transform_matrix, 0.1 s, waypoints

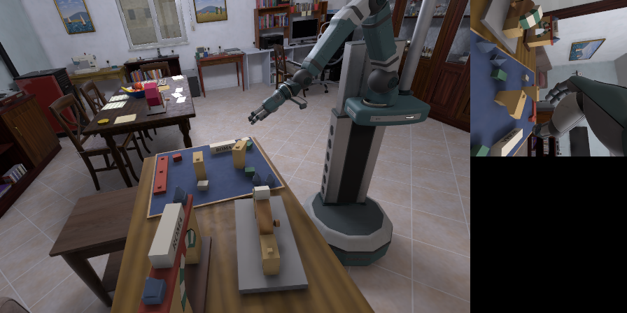R 259 -563 209, -22 -64 -73, 82 -53 22, 57, tips 15 11 125, 21 82 125, 5 83 125. Base. Camera 1146 -559 589, -84 -11 -53, -7 99 -9
matrix: 0.536 0.816 -0.219 0.259 0.551 -0.534 -0.642 -0.563 -0.640 0.223 -0.735 0.209; gripper: 0.057; thumb: 0.015 0.011 0.125; index: 0.021 0.082 0.125; middle: 0.005 0.083 0.125
base: 0.000 0.000 0.000

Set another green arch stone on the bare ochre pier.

matrix: 0.487 0.834 -0.258 0.242 0.527 -0.516 -0.675 -0.572 -0.697 0.193 -0.691 0.190; thumb: 0.015 0.010 0.125; middle: 0.005 0.082 0.125
base: -0.001 0.000 0.000
